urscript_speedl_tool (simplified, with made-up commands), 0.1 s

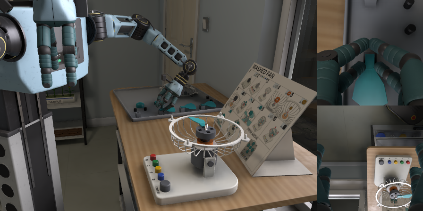R -174 112 486, 0 100 0, -25 0 97, 112, tips 19 -66 131, 19 66 131, -19 66 131, -19 -66 131. L 16 437 1185, -59 78 -20, -33 -1 94, 0, tips 18 5 131, 19 -8 131, -19 -14 131, -19 14 131. Base. Camera 483, 0 34 94, 100 -1 0

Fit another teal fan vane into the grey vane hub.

right: speedl(in_tool([0.000, 0.000, 0.000, 0.00, 0.00, 0.00]), a=5)
right: rq_move(0)
right: set_thumb([0.000, 0.000, 0.000])
right: set_index([0.000, 0.000, 0.000])
right: set_middle([0.000, 0.000, 0.000])
right: set_ring([0.000, 0.000, 0.000])
left: speedl(in_tool([0.011, -0.004, -0.017, 0.00, 0.00, 0.00]), a=5)
left: rq_move(255)
left: set_thumb([0.000, 0.000, 0.000])
left: set_index([0.000, 0.000, 0.000])
left: set_middle([0.000, 0.000, 0.000])
left: set_ring([0.000, 0.000, 0.000])
set_base([0.000, 0.000, 0.00])
